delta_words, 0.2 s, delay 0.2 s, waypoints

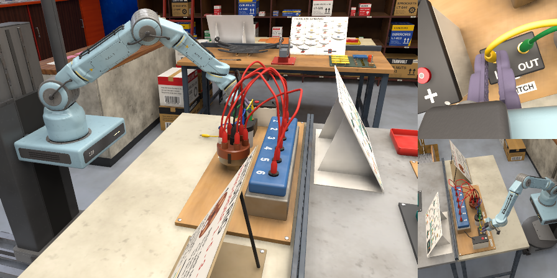R 148 470 1261, 64 69 -32, -45 0 -90, 10. Base. Camera 575, -1 43 90, 100 3 0

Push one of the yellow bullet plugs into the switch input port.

R down 6 near 2 close 9 B500500500
